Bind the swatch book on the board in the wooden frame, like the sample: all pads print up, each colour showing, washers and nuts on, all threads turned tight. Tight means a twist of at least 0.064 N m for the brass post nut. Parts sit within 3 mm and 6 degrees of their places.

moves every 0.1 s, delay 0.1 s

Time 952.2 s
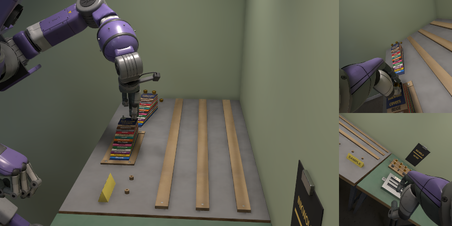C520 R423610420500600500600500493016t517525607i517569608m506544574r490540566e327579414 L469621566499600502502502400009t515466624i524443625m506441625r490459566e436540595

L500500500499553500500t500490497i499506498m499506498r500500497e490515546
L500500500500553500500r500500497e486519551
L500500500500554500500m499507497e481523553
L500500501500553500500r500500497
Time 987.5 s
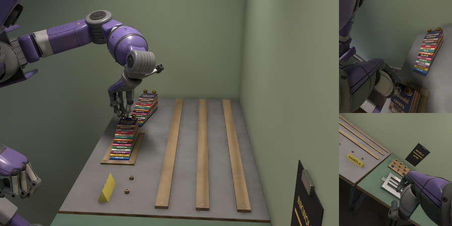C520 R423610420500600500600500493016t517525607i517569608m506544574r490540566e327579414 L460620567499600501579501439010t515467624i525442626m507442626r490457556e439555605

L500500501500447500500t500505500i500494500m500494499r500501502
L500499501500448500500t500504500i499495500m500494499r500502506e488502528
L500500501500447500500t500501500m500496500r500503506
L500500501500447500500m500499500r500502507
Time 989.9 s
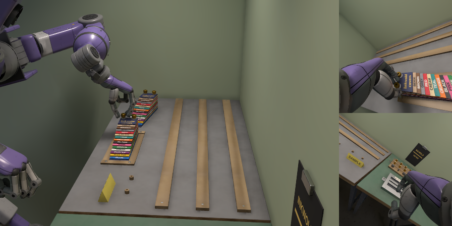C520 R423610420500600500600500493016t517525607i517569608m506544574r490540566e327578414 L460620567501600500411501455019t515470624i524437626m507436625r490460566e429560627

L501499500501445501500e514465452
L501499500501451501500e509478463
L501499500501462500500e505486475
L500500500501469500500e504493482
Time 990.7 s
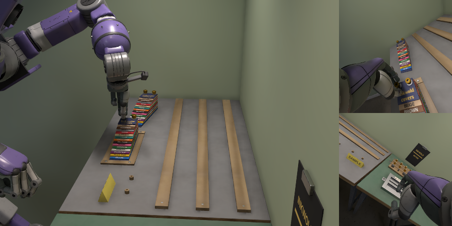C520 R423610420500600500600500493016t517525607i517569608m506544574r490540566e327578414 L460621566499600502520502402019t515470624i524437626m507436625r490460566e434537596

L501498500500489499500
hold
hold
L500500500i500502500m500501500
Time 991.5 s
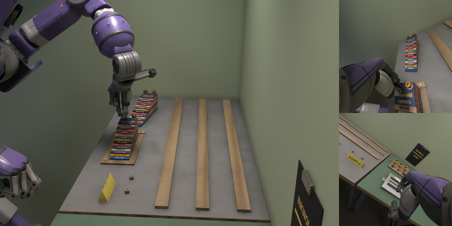C520 R423610420500600500600500493016t517525607i517569608m506544574r490540566e327579414 L460620567499600502539502408012t515467625i524441626m507440625r490460566e431529586

L500500499500513500500t500500499i500501499m500503500e503506513
L499501499500523500500t500495498i499504498m500502498e503509521
L499501500500538500500t500490497i499506497m499503497r500500498e503514532
L499500500500549500500t501487496i498508497m499504497r500500497e503522543
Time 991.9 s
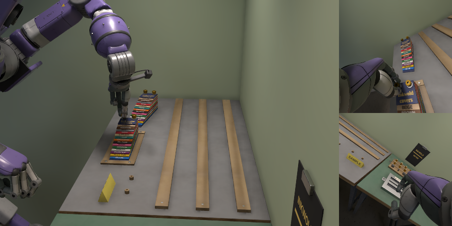C520 R423610420500600500600500493016t517525607i517569608m506544574r490540566e327578414 L460620567499600502521502402010t515467624i524442626m507442626r490460566e432531591

L499500500499554500500e501529548
L500500500499556500500t500490497r500500497e495529552
L500500501500555500500i499508498r500500497e488526552
L499500501500555500500e480525554
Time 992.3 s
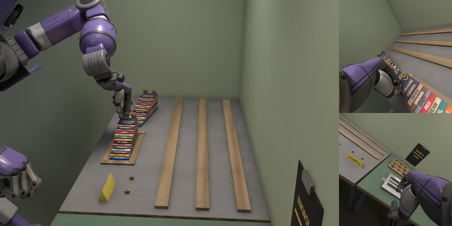C520 R423610420500600500600500493016t517525607i517569608m506544574r490540566e327578414 L460621566500600501447501415006t516465624i524443625m506443624r490460563e432542611

L499500501499555500500r500500497e471528556
L500500501499556500500
L500500501500556499500
L500500501500555499500r500499498
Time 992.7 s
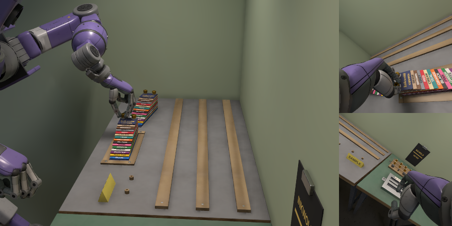C520 R423610420500600500600500493016t517525607i517569608m506544574r490540566e327578414 L460621567500600500402500480006t516465624i525444626m506443624r490460559e421553634

L500500501499552500500e462515531
L500500501499546501500
L501500501499543501500r500499499
L501500501499541501500e493511506
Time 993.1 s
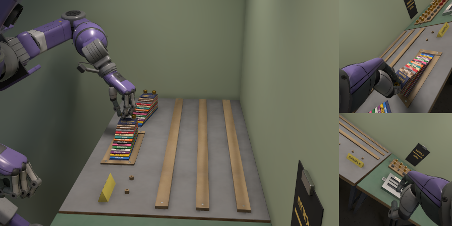C520 R423610420500600500600500493016t517525607i517569608m506544574r490540566e327578414 L459621567501600500415501552006t516464624i525444626m506443624r490459557e406559647

L502500501499539500500
L502500501499540501500t500491497m500504499r500499499e509515498
L502499500499542501500e517519493
L501500499499545501500
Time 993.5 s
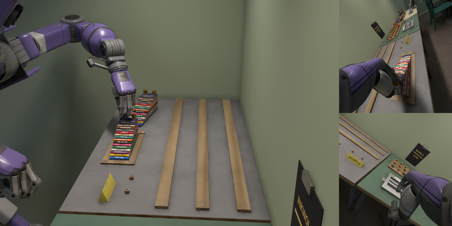C520 R423610420500600500600500493016t517525607i517569608m506544574r490540566e327578414 L460620567501600500459501591006t516464624i525444626m506442624r490458556e406564648

L501500499499550500500
L501499499500554500500
L501499499500557500500
L501500499500555500500
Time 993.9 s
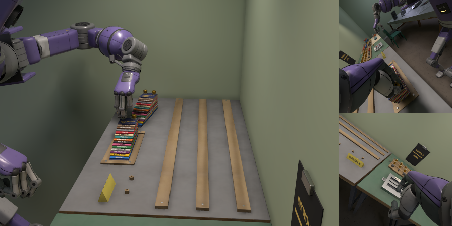C520 R423610420500600500600500493016t517525607i517569608m506544574r490540566e327579414 L460620567500600499529501596006t516465624i525444626m506443625r490457556e418569640

L501500498500555500500e536499459
L501500498501555500500e531492458
L501499498501556500500
L501499498501555499500e522486460
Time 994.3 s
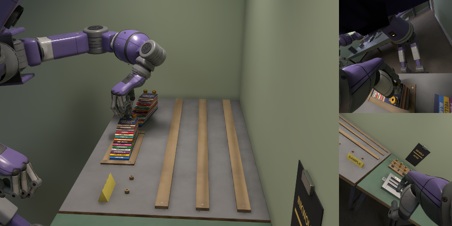C520 R423610420500600500600500493016t517525607i517569608m506544574r490540566e327579414 L460621567499600498590502544006t516465624i525444626m506443625r490457556e432570624

Re499498499 L500500499501557499500t499490497i497508497m501503499e515472463
L500499499501556499500e510464465
L500499499501556499500e506468470
L500499499501553499500
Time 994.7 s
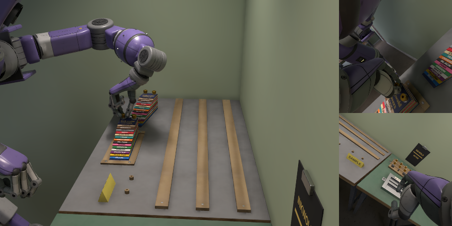C520 R423610420500600500600500493016t517525607i517569608m506544574r490540566e327579414 L460621567498600499593502464006t515465624i524444626m507443625r490457556e439560609

L500499499501547499500e500488491
L500500500501535499500
L500499499501520499500
L501499499500507499500
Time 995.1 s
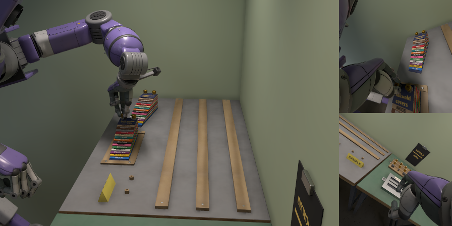C520 R423610420500600500600500493016t517525607i517569608m506544574r490540566e327579414 L460621567498600501552502414006t515465624i524444626m507443625r490457556e439555604

hold
hold
L500499500500492499500t500493498i499506498m500503499
L500500500500483499500t500498500i500502500m500501500e500498499
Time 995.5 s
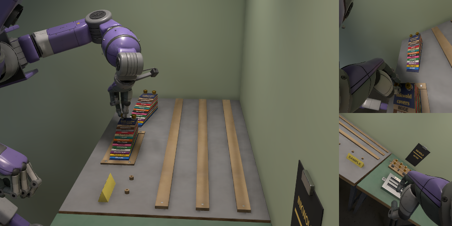C520 R423610420500600500600500493016t517525607i517569608m506544574r490540566e327579414 L460620567499600501546502411006t515465624i524444626m507442625r490457556e439555604

L501500500500468500500t500501500i500499500m500499500
L501499500500455500500t501501500i500498500m500499500
L501500501500448500500t501502499i499498499m500499499e497507513
L500500501500448500500t500503500i499498500m500498500
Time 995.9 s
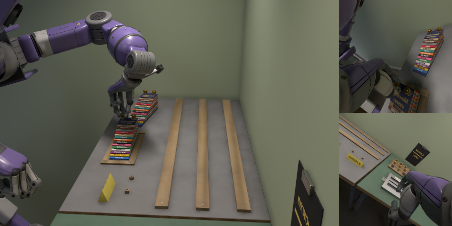C520 R423610420500600500600500493016t517525607i517569608m506544574r490540566e327579414 L460620567499600501574501432009t514466624i524442626m507441626r490457556e439556606

L500500501500446500500t500505500i500494499m500496499r500501502e491504524
L500500501500446500500t500503500i500494499m499496499r500501505
L500500501500447500500t500501500i500496499m499497499r500503506e483501533
L500500501500448500500i500499500m500499500r500502506
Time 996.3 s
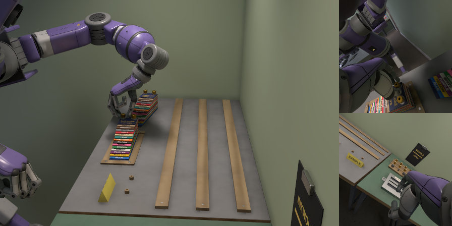C520 R423610420500600500600500493016t517525607i517569608m506544574r490540566e327579414 L460620567499600500599501514018t515470624i524437625m507437625r490458558e436558615

L500500501500446500500r500501505e473498539
L499500502499447500500r500500504e469504541
L499500501499448500500
L499500501500448500500
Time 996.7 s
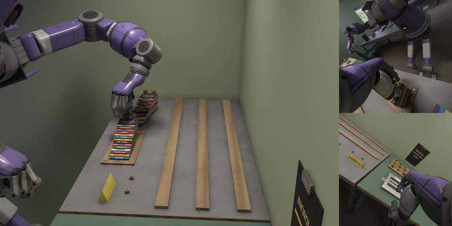C520 R423610420500600500600500493016t517525607i517569608m506544574r490540566e327579414 L460620567499600499561501579019t515470624i524436625m507436625r490460565e425559631

L499500500500448499500
L498500500500449499500
L498500500499453500500e471500520
L498500499499457500500e479505514
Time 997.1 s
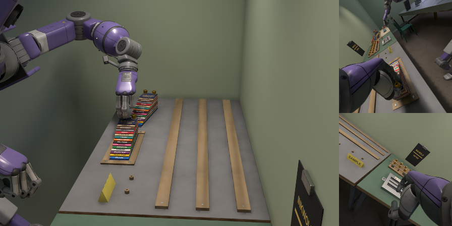C520 R423610420500600500600500493016t517525607i517569608m506544574r490540566e327579414 L460621567500600499489501599019t515470624i524436625m507436625r490460566e410559644

L499500499500460500500e487511510
L499500499500461500500e493514507
L500500500500461500500e500514503
L501500500500458500500
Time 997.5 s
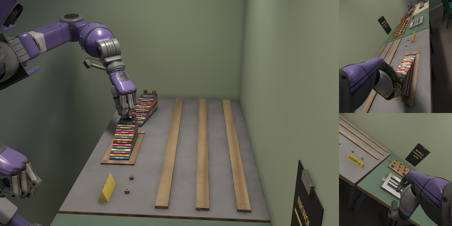C520 R423610420500600500600500493016t517525607i517569608m506544574r490540566e327579414 L459620567501600499435501576019t515470624i524436625m507436625r490460566e404563649

L501500500500454500500
L501500500500451499500
L501500499500448500500m499500501e539485469
L501500499500447500500m499500501
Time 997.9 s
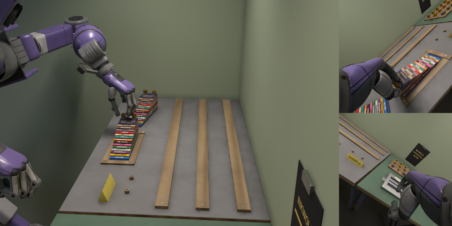C520 R423610420500600500600500493016t517525607i517569608m506544574r490540566e327579414 L459620567501600500402501521018t515470624i524436625m507436625r490460566e411564644

L501500499501446500500
L501500499501446500500e540488449
L500500498501446501500e531474448
L500500499501446501500e522468449
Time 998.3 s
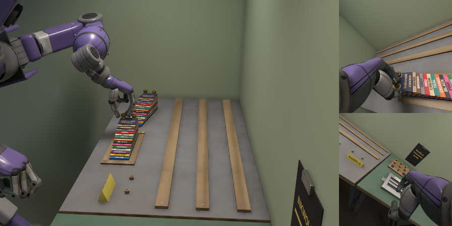C520 R423610420500600500600500493016t517525607i517569608m506544574r490540566e327579414 L460620567502600500415501447019t515470624i524436625m506436626r490460566e428558627

L501500500501446501500e514468453
L501500500501451500500e510480463
L501499500500462500500e506489473
L500500500500470500500e503491482
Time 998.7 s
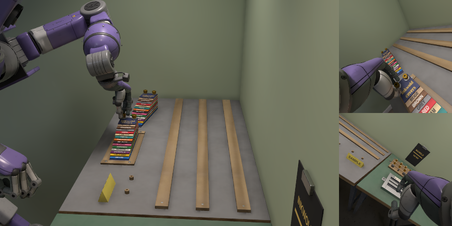C520 R423610420500600500600500493016t517525607i517569608m506544574r490540566e327579414 L460620566501600501476502403019t515470624i524436625m506436626r490460566e435547608

L500500500500474501500e499482479
L499501499500473501500e491461462
L500500500500470500500e484452450
L502498500500474499500e486466457
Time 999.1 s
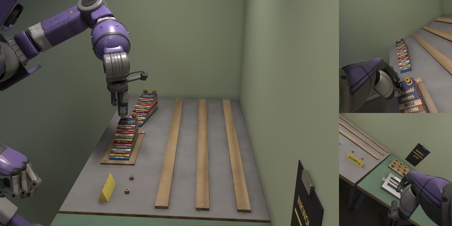C520 R423610420500600500600500493016t517525607i517569608m506544574r490540566e327579414 L460621566499600502517502402019t515470624i524436625m506436626r490460566e435538597

L502498500500486499500
hold
L499500501
hold
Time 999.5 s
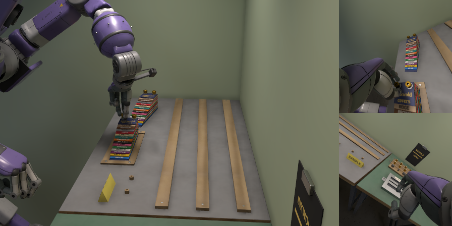C520 R423610420500600500600500493016t517525607i517569608m506544574r490540566e327579414 L461620566500600502541501409019t515470624i524436625m506436626r490460566e431529586

L499500500500501501500t500496500i500505500m500506499
L500501500500502501500
L500501500500503500500i500505500
L499500500500503500500t500497500i500505500m500504500e501502505
